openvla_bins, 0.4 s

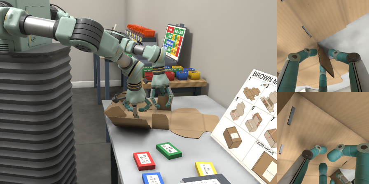R -6 110 1242, 6 86 51, 14 -51 85, 12, tips 0 4 143, 17 10 108, -16 10 108. L 119 59 1345, 14 97 19, 17 -21 96, 33, tips 0 25 146, 21 -12 147, -21 -12 146. Base. Camera 478, 2 -96 -29

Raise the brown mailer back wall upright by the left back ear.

128 128 128 128 128 128 60 128 128 128 128 128 128 128 128 128 128 128 128 128 128 128 33 128 121 128 122 132 129 133 131 129 128 128 128
